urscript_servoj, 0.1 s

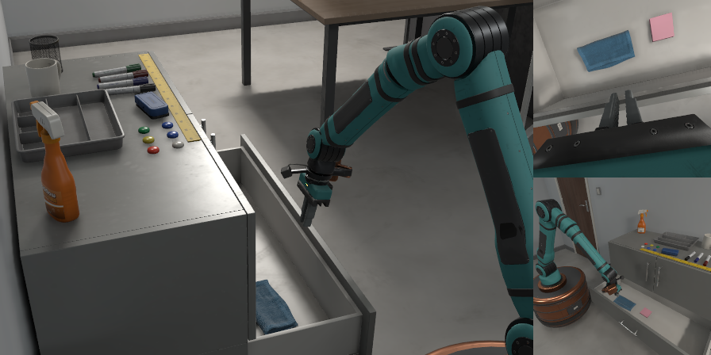R joints -60 27 112 19 39 90, 385 645 235, -15 15 -98, 71 70 0, 13. Camera -1091 66 1276, 78 37 -50, 43 -90 1
servoj([-1.0405, 0.4716, 1.9534, 0.3338, 0.6826, 1.5725])
rq_move(226)

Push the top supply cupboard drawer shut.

servoj([-0.9299, 0.4717, 1.9924, 0.6647, 0.7240, 1.2024])
rq_move(237)
